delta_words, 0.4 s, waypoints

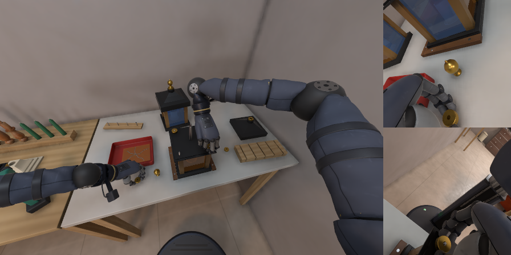R 69 412 312, 0 100 0, 32 0 -95, 17, tips 16 31 124, 23 64 125, 5 61 124, -10 40 63, -21 39 57. L -242 575 247, -1 100 0, -63 -1 -77, 19, tips 15 -29 124, 24 -62 126, 6 -63 125, -10 -42 59, -22 -41 53. Base. Head 0 45. Camera 590, 0 71 71, 100 0 0

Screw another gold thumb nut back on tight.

R right 1 up 1 cw 47 close 15t501522492i498489496m500491497r500500496l500500497 L right 0 tipaway 0 close 15t501495499i499504499m500502500r500501500l501500500 B500500500 E500500
